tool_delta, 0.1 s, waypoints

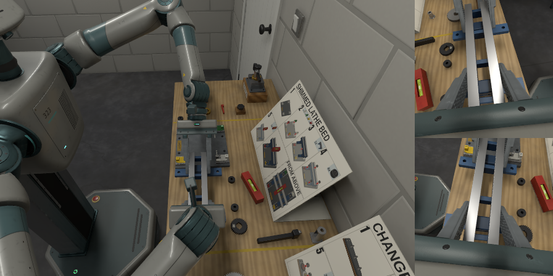R -29 661 366, -3 77 64, 100 1 3, 58. L -33 662 494, 2 71 -71, -100 -1 -3, 58. Base. Camera 769, 0 72 70, 100 0 0

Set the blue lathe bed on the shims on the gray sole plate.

R549503522499500499490 L473498452500500500490 B500500500
